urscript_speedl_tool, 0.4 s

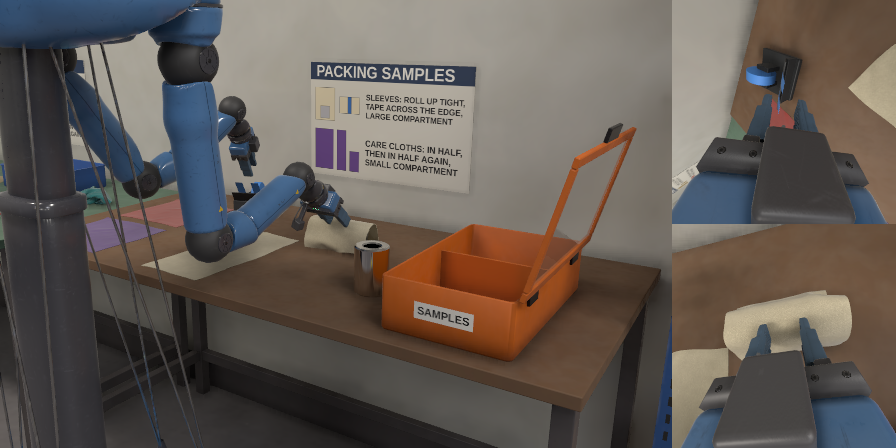R 6 472 1747, 42 64 64, 84 0 -55, 43. L -256 379 1994, 12 82 56, -17 57 -80, 34. Base. Camera 560, 0 27 96, 100 0 0

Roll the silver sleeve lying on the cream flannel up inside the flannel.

speedl(in_tool([0.064, -0.001, 0.042, 0.00, 0.00, 0.00]), a=5) # right
rq_move(138) # right
speedl(in_tool([0.000, 0.000, 0.000, 0.00, 0.00, 0.00]), a=5) # left
rq_move(163) # left
set_base([0.000, 0.000, 0.000])
